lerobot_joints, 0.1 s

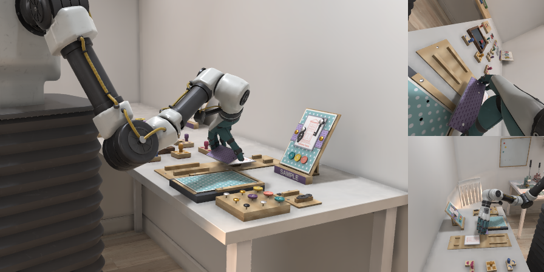R joints 11 25 112 54 -85 -67, 474 -252 63, 34 -8 -94, 24 97 0, 96, tips 15 -20 118, 22 117 118, 5 116 120, -12 109 120, -28 107 100. Torso joints 354. Base. Camera -471 -1156 379, 67 71 -20, 73 -68 1
{"j1.pos": 11.0, "j2.pos": 25.0, "j3.pos": 111.7, "j4.pos": 54.1, "j5.pos": -85.2, "j6.pos": -66.8, "grip.pos": 100, "thumb_x.pos": 14.7, "thumb_y.pos": -20.2, "thumb_z.pos": 118.3, "index_x.pos": 21.6, "index_y.pos": 117.1, "index_z.pos": 117.7, "middle_x.pos": 4.7, "middle_y.pos": 116.0, "middle_z.pos": 120.3, "ring_x.pos": -12.1, "ring_y.pos": 109.0, "ring_z.pos": 120.3, "little_x.pos": -28.0, "little_y.pos": 107.1, "little_z.pos": 100.3, "t1.pos": 354.4, "forward.pos": 0.0, "left.pos": 0.0, "turn_left.pos": 0.0}

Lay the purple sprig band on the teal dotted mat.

{"j1.pos": 1.8, "j2.pos": 37.2, "j3.pos": 117.4, "j4.pos": 62.5, "j5.pos": -75.3, "j6.pos": -64.2, "grip.pos": 100, "thumb_x.pos": 13.9, "thumb_y.pos": -13.2, "thumb_z.pos": 120.3, "index_x.pos": 21.1, "index_y.pos": 107.7, "index_z.pos": 121.5, "middle_x.pos": 5.1, "middle_y.pos": 109.0, "middle_z.pos": 122.2, "ring_x.pos": -12.1, "ring_y.pos": 109.0, "ring_z.pos": 120.3, "little_x.pos": -28.0, "little_y.pos": 107.0, "little_z.pos": 100.4, "t1.pos": 354.5, "forward.pos": 0.0, "left.pos": 0.0, "turn_left.pos": 0.0}
